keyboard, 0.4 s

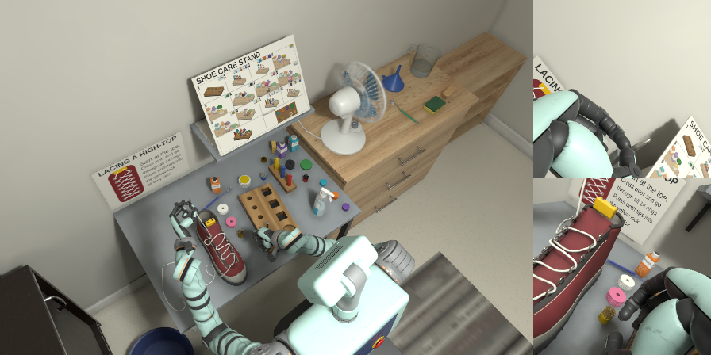R 10 1362 607, -27 96 -8, -57 -10 81, 7, tips 14 26 90, 15 53 92, 6 36 62. L -200 1070 613, 47 -21 86, 87 -6 -49, 0, tips 15 -31 90, 16 -44 92, 6 -38 54. Base. Camera 1505, 2 83 55, 100 -3 0

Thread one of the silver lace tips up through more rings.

L> a29 r47 s21 i5 q3 l6
